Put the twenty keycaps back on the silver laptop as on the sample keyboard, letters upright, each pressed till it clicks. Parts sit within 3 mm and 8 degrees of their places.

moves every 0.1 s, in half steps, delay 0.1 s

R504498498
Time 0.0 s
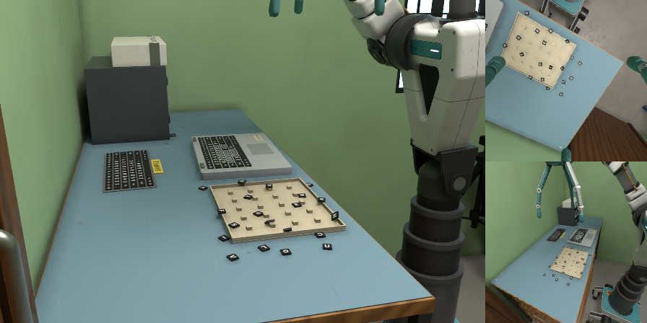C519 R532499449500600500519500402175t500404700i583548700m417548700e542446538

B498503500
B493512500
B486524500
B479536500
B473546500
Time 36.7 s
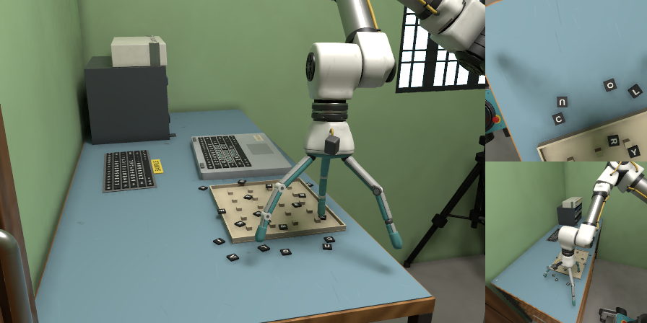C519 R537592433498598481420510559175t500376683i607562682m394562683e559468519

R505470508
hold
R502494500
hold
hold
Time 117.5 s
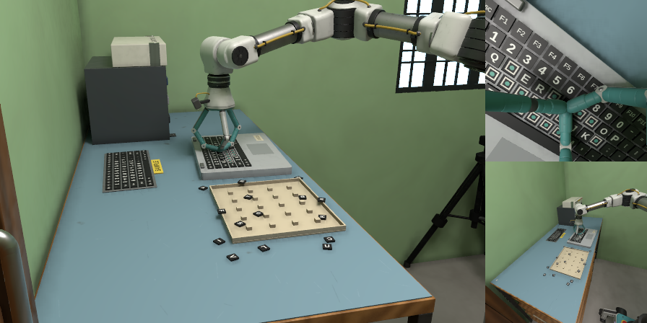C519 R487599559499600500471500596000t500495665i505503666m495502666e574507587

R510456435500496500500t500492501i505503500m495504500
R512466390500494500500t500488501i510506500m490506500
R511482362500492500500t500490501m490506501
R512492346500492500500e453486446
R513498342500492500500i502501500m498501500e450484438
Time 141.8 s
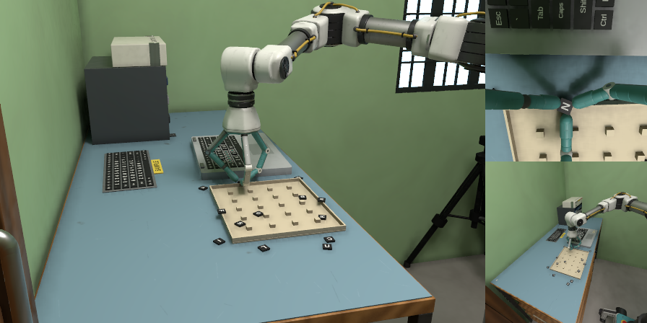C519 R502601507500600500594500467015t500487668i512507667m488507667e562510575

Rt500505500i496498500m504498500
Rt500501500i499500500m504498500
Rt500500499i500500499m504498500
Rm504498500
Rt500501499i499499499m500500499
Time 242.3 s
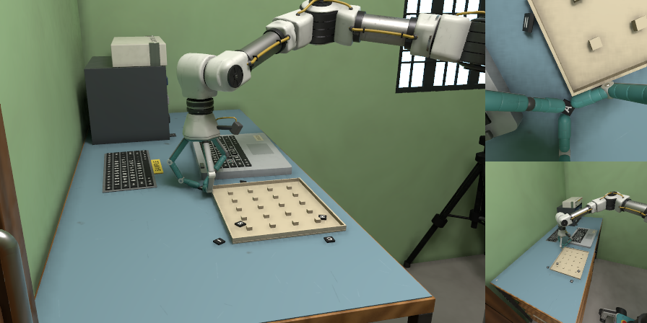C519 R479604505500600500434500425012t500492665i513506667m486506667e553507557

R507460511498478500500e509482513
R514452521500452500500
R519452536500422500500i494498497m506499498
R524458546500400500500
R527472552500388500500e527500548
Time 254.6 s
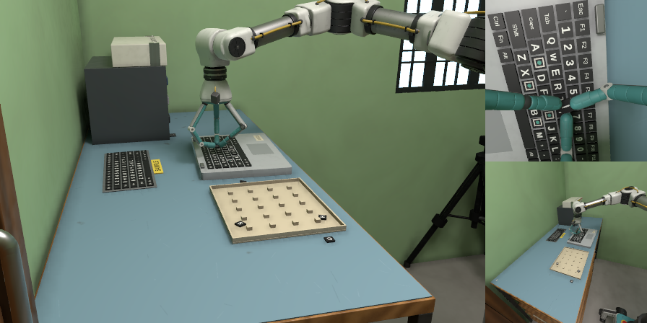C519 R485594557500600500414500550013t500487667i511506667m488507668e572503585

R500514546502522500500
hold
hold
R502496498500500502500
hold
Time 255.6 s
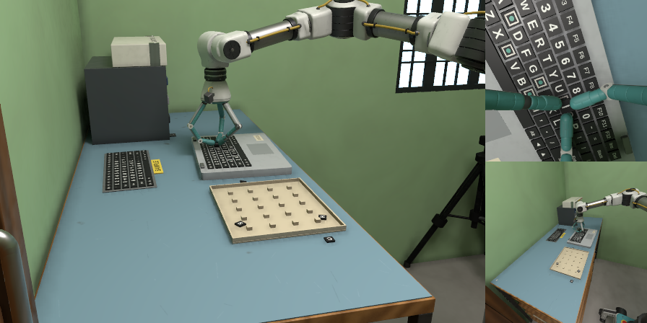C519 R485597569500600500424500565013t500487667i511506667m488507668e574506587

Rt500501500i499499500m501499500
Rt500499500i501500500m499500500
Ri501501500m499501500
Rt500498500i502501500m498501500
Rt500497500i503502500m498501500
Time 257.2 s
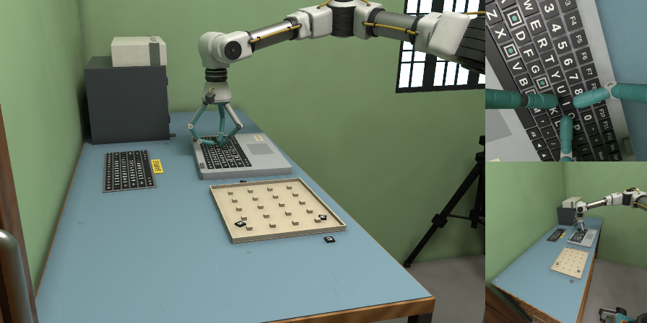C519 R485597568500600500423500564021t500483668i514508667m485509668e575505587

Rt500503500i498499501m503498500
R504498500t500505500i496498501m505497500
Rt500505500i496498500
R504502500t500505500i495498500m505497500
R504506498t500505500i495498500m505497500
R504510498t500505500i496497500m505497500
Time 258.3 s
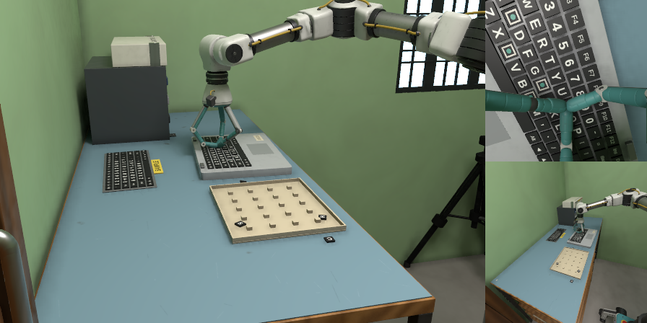C519 R486599568499600500423499564000t500495667i506503667m495503667e575506587

R504520504500500498500
hold
hold
hold
R506498503
R508478499500498498500i495497499m505497499
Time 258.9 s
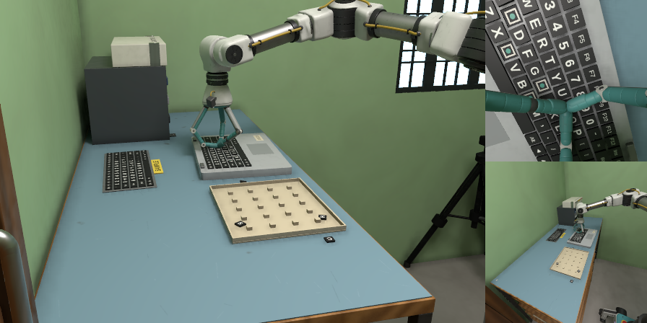C519 R486600568499600500423499564000t500495665i506503666m495503666e574507587

R520464476500486498500t500499500i498499499m501499499
R535456443500472500500t500492501i505503500m494503500
R555464404500454500500t500488501i510506500m490506500
R567480379500442500500t500490501m490506501e513486507
R574492367500436500500e504484500
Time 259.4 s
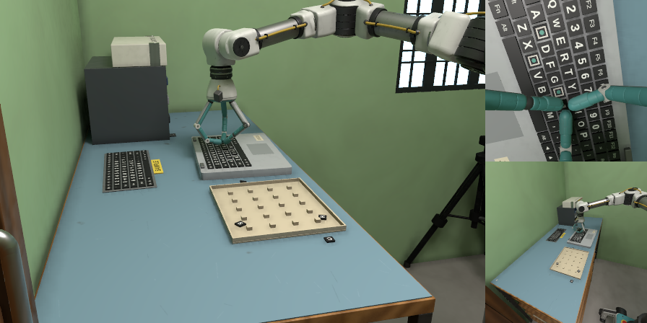C519 R490594561500600500415500553012t500487667i511506667m490506667e577505590

R576496362500434500500
R578498362500432500500
R576498362500432500500
R576498362498432498500e475486474
R576498364498434498500
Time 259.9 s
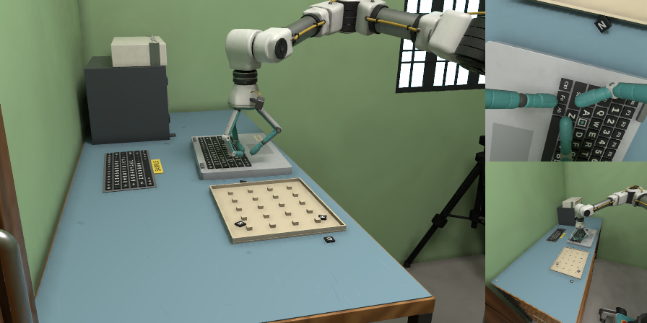C519 R506594532499600501400499506024t500482667i516509667m484509668e577502589

R576498362498434498500
R576498364500432498500
R576498364500432500500e455482444
R576498364498432500500e452480434
R576496362498434500500
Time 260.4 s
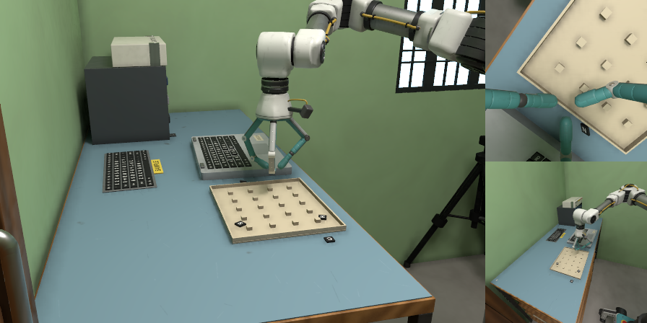C519 R522594503500600501410500456024t500482667i516509667m484509668e568499579

R576498362498434498500
R576498362500434498500e447486410
R574502369500434498500e451488406
R562514390500444500500
R547528417498460500500
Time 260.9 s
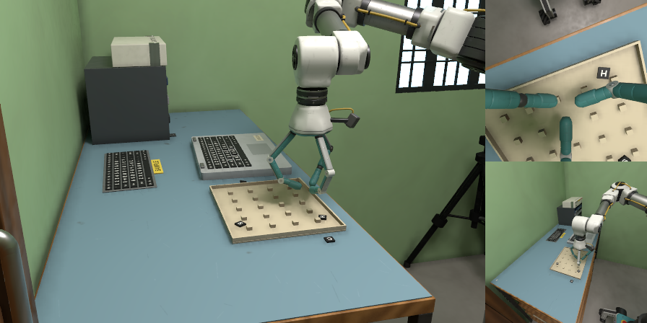C519 R538594474500600500442500418024t500482667i516509667m484509668e556494559

R526526453498478500500
hold
R506504495
hold
hold
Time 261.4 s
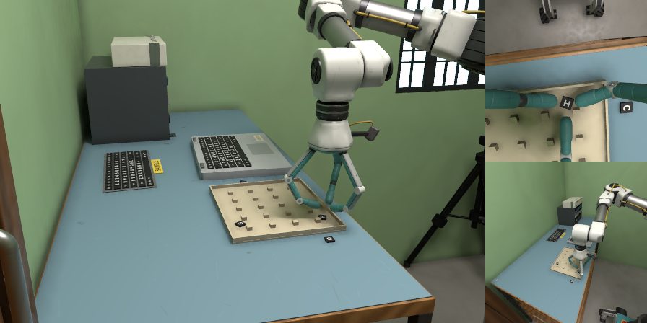C519 R544598463500600500458500409024t500482667i516509667m484509668e552496550

R496512498
R492526499
R492532499500500498500
R496526498
hold
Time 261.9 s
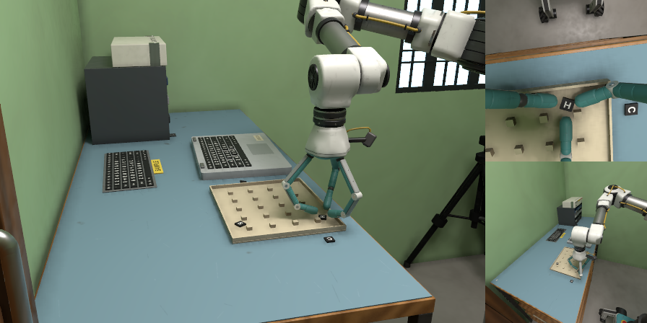C519 R542602463500600500458500409024t500482667i516509667m484509668e551498549

R502504500
hold
Rt500503500i498499500m503499500
Rt500505500i496498500m505498500
Rt500505500i496498500m504497500
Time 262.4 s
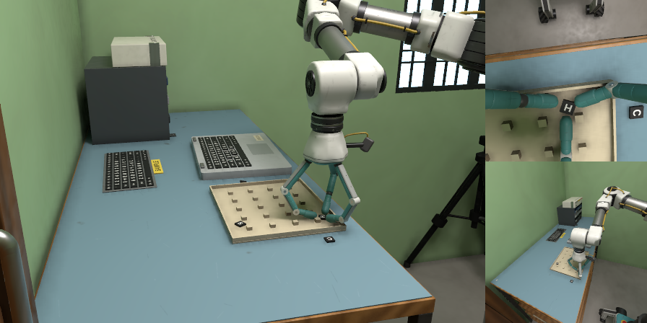C519 R542603463501600500458500409020t500484667i515508667m485509668e551500549

Rt500505500i496498500m504497500
Rt500505500i500501500m500500499
Rt500505500i500501499m500501499
Rt500501499i497498498m504498498
Rt500501498i493495497m507496497
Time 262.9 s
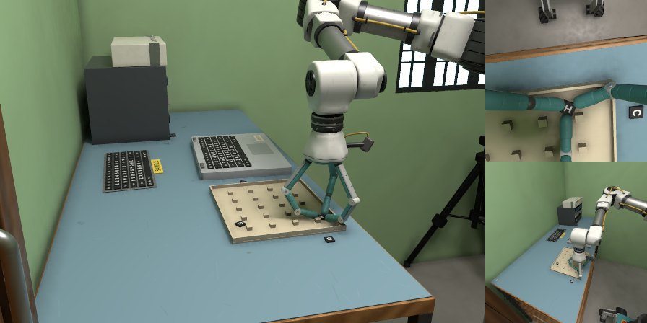C519 R542603463501600500458500409014t500492668i514509668m487508667e551500549

Ri494496497
Rm506498498
hold
hold
Rm506498497
R502496498
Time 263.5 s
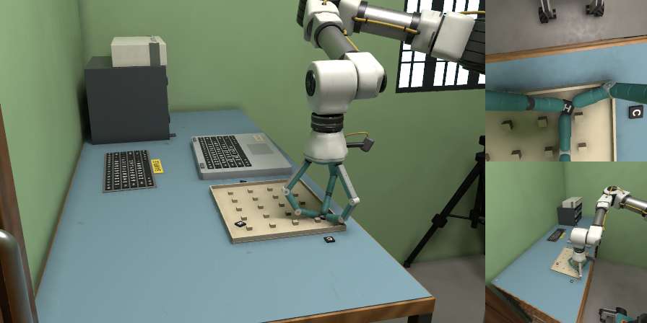C519 R542603463501600500458500409013t500491666i514507668m487506668e551500549

R502486498t500502499
R500474504
R488460525500496502500
R473456555500492502500e529480556
R456456586500488500500e542486584
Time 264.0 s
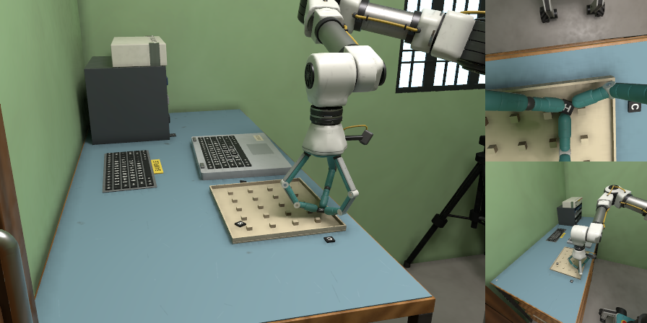C519 R541599465500600500459500409013t500491666i514507668m487506668e552498551

R446464609500486500500e549496594
R441476620500484500500e553510599
R439490624502482500500e553514590
R437496624502482500500e552522584
R437498624502482500500e551520574
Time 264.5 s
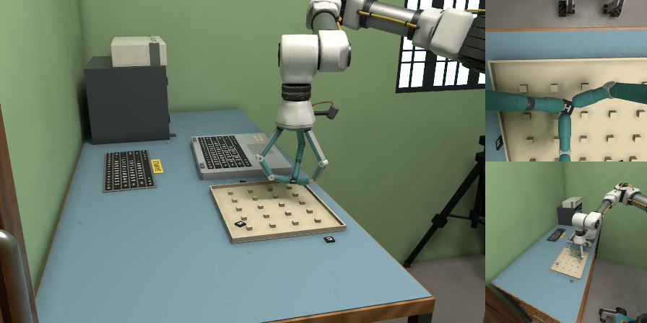C519 R529594490501600499470499405013t500491666i514507668m487506668e562497570

R437496622500484502500e550520568
R439498624502484502500
R439496622502484502500
R439498624502482500500
R437498624502482500500e533518535
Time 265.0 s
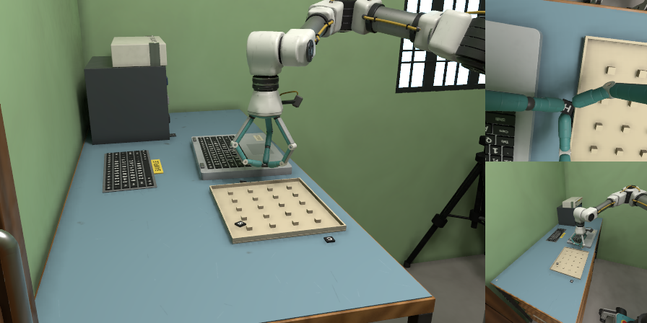C519 R515594517501600499482499402013t500491666i514507668m487506668e572501584

R437498624502482502500e527514528
R439498624502482502500e522512522
R439496622502484502500e518512516
R439496622500484502500e509512511
R441500618500484502500e500508504
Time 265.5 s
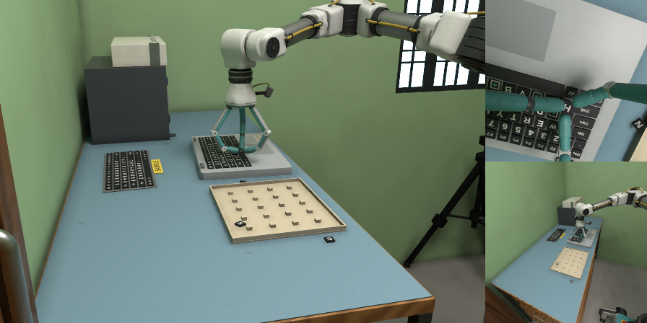C519 R502594541501600499494500400013t500491666i514507668m487506668e578505590

R453508599502486502500e496512496
R466514571502490502500
R481512536
hold
R500498500
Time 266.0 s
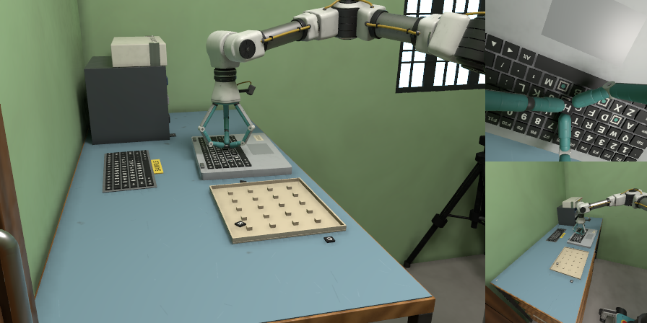C519 R492596561500600499503499400013t500491666i514507668m487506668e578507591

hold
hold
R502506500500498500500
R502512500500496500500
R502516500
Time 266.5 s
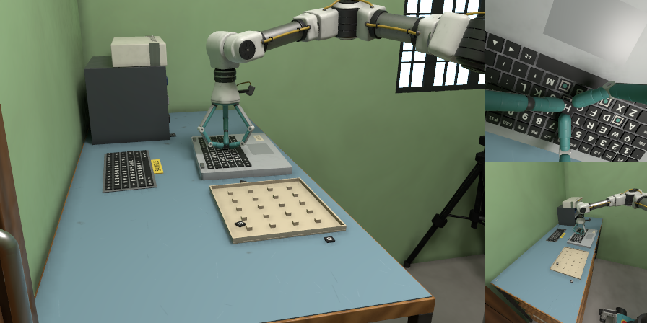C519 R492597561500600500504500400013t500491666i514507668m487506668e578507591

R502510500t500501499i495498498m505499497
R502504498t500501500i498499500m502500500
Rt500499500i501500500m499500500
Rt500498500i501501500m499501500
Rt500497500i502501500m498501500
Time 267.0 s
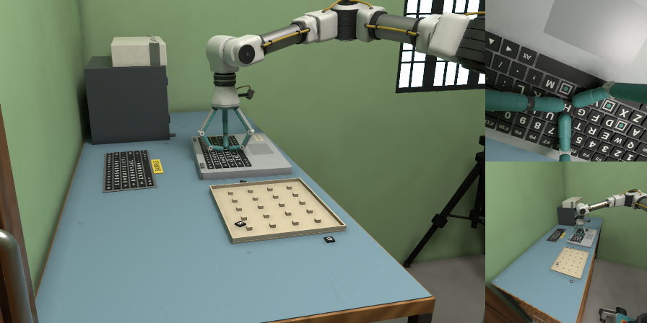C519 R491599561500600500505500400013t500491666i514507668m487506668e578508591

Rt500497500i503502500m497502500
Ri503502500m497502500
Rt500499500i503502500m497502500
Rm499501500
R504490498m499500501
R502484498i501501501
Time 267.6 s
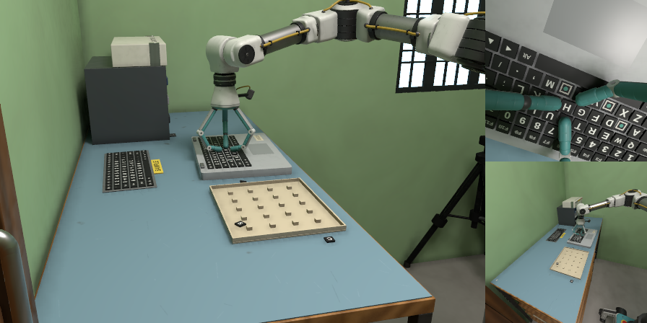C519 R491599561500600500505500400022t500487666i518509667m483508667e578508591

R502484498t500498500i499500500m501500500
Rt500497501i497499500m502500500
Rt500497501
Ri498499500
hold
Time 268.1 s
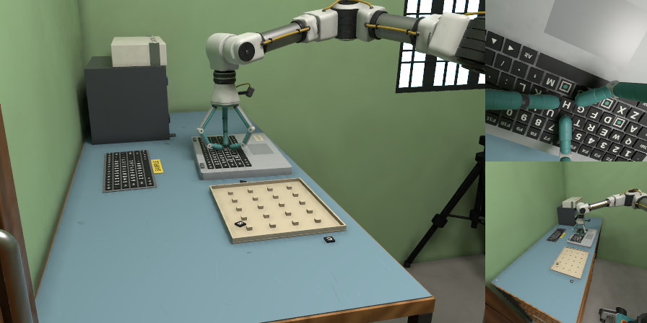C519 R491598561500600500505500400022t500484667i516509667m485508668e578508591

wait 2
Rt500504501i496498500m505498500
hold
R502498498t500505500i496498500m505498500
R502500498t500505500i496498500m505498500
R502506500t500505500i496498500m505497500
R504510500t500505500i496498500m505497500
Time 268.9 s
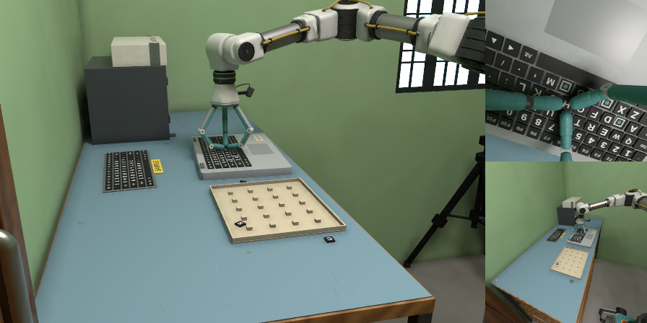C519 R491598561500600500505500400009t500490668i510506667m491505668e578508590

R504514500t500505500i496497500m505497500
R506514499t500504500i496497500
R506520501t500501500i499499500m501499499
R506524501t500503498i496498497m504497497
R506524501t500504498i495497497m506496497
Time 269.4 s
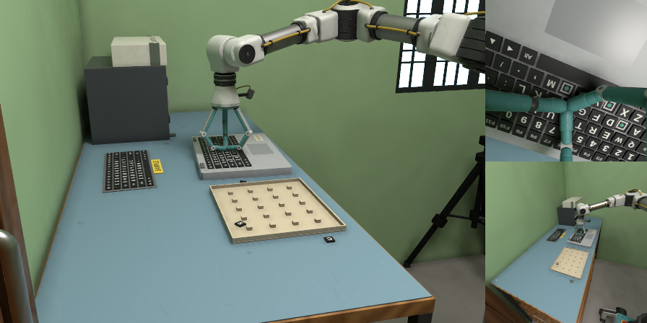C519 R491599562499600500505500400000t500495667i506503668m495503668e578508591

hold
hold
R506498499
R508478495502498498500e502488500
R509466469502494498500t500499500i499499499m502499499
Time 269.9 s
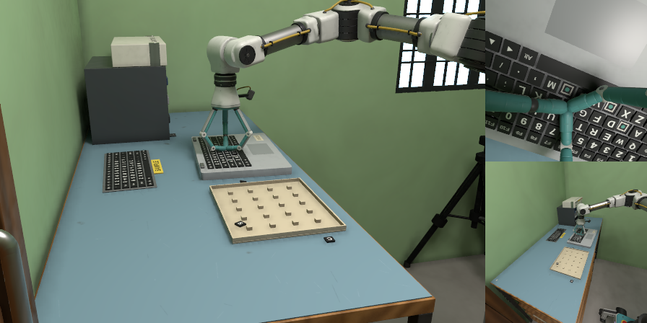C519 R491599562499600500505500400000t500495666i506504666m495503667e578509591

R512460437500488500500t500492500i505503499m494503499
R514470394500480500500t500488500i509506500m489506500
R516484368500476500500t500490501i509505501m490506501e465484467
R516492352500472500500e455484452
R518496350500472500500e453482448
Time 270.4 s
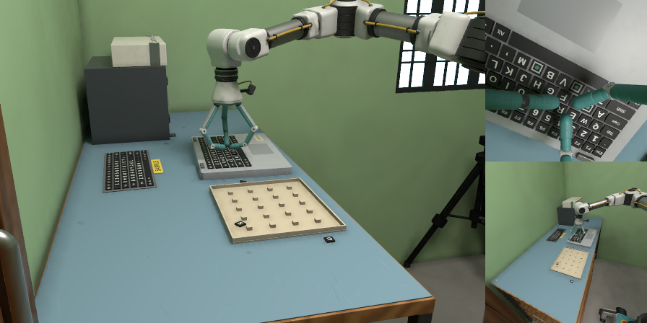C519 R493594548500600500515500401020t500483667i514508667m486508667e575505588

R518496348500472500500e448486441
R520498349500472500500e448492437
R518498350498470500500e447490431
R518498350498470500500
R518496350498470500500
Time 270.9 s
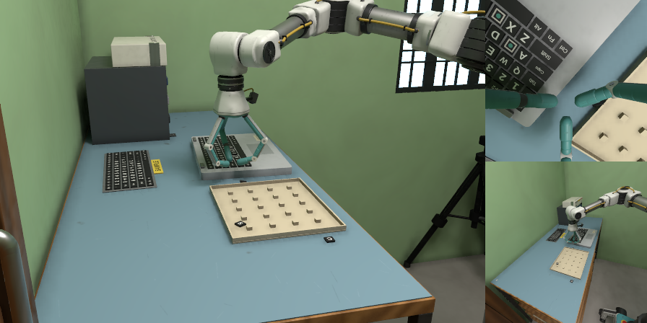C519 R497594515500600501535501407023t500482667i516509667m484509668e564501574

R518498348500472500500e447498410
R516498350500472500500e451494404
R516496350498472500500e455494400
R518496350498472500500e458500395
R518502354498472500500e462508395
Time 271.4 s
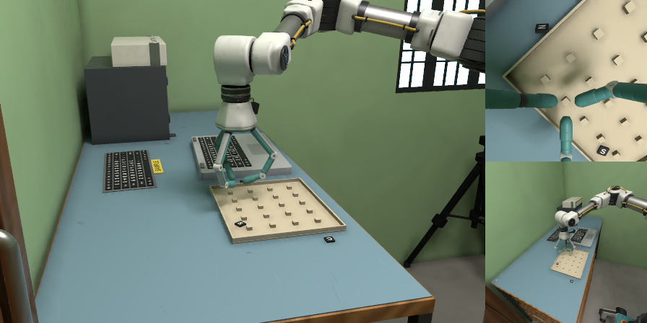C519 R500594483500600501555500416023t500482667i516509667m484509668e553499554

R515514378500476500500e469518408
R512528411500482500500e477524430
R507524449e489520463
Re494510482
hold
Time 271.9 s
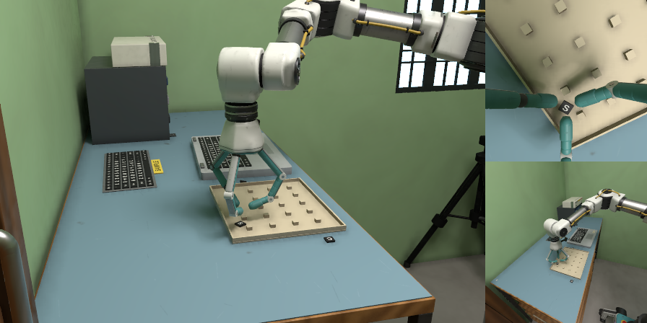C519 R502598459501600501568500426023t500482667i516509667m484509668e547502536

hold
hold
R497512492498500502500
R493524487
R495532486
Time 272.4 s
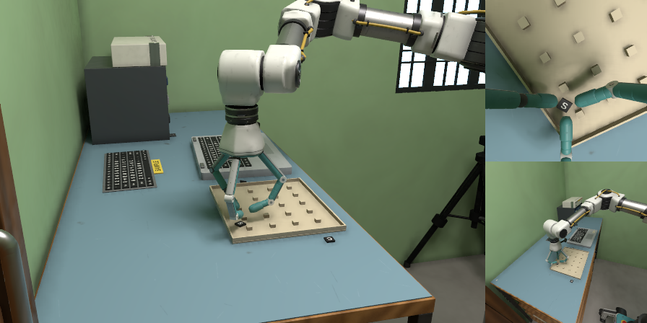C519 R502598458500600500568500426023t500482667i516509667m484509668e547502535

R497526492
hold
hold
hold
Rt500503500i498499500m503498500
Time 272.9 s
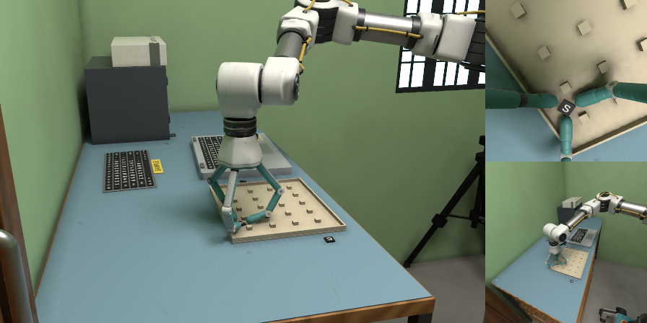C519 R501603456500600499568500426023t500482667i516509667m484509668e546505534

Rt500505500i496498500m505497500
Rt500505500i496498500
Rt500505500i496498500m505497500
Rt500505500i500501500m500500499
Rt500505500
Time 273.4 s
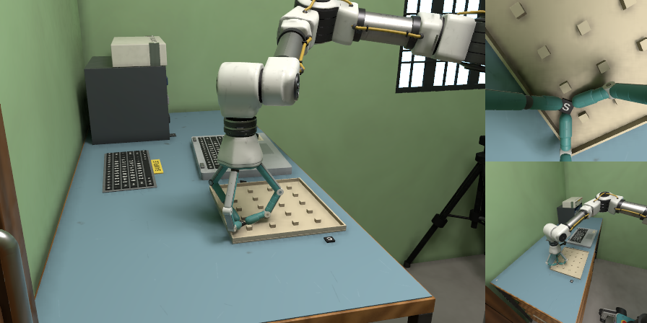C519 R501603456500600499568500426014t500489667i513507668m488506669e546505534

Rt500501499i496498498m504498497
Rt500501498i494495496m506497497
Rt500500499i494495497m506498498
Rt500501499i495498498m505499498
hold
